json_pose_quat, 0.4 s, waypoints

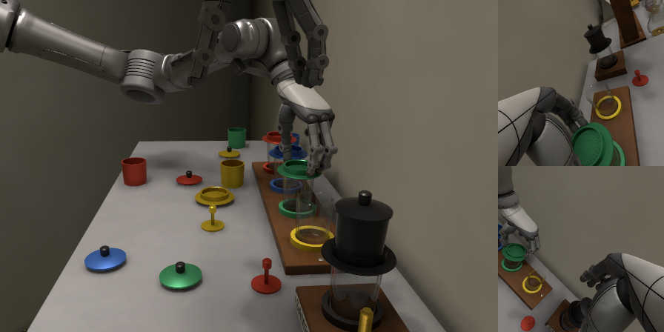R 684 -121 295, 0 0 -100, 94 34 0, 104, tips 9 -10 133, 25 112 135, 7 113 135, -11 113 131. L 764 134 115, -1 0 -100, -65 76 0, 57, tips 12 -12 134, 26 -85 136, 7 -85 135, -11 -47 60. Camera 704 -569 344, -4 95 -32, 100 5 2
{"right": {"position": [0.684, -0.121, 0.295], "rotation": [0.001, -0.575, -0.818, 0.000], "gripper": 0.104, "thumb": [0.009, -0.010, 0.133], "index": [0.025, 0.112, 0.135], "middle": [0.007, 0.113, 0.135], "ring": [-0.011, 0.113, 0.131]}, "left": {"position": [0.764, 0.134, 0.115], "rotation": [0.003, 0.348, -0.938, 0.001], "gripper": 0.057, "thumb": [0.012, -0.012, 0.134], "index": [0.026, -0.085, 0.136], "middle": [0.007, -0.085, 0.135], "ring": [-0.011, -0.047, 0.060]}}

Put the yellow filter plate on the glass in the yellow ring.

{"right": {"position": [0.684, -0.121, 0.296]}, "left": {"position": [0.713, 0.157, 0.144], "gripper": 0.074, "thumb": [0.011, -0.005, 0.134], "index": [0.026, -0.095, 0.136], "middle": [0.007, -0.096, 0.135], "ring": [-0.011, -0.046, 0.066]}}
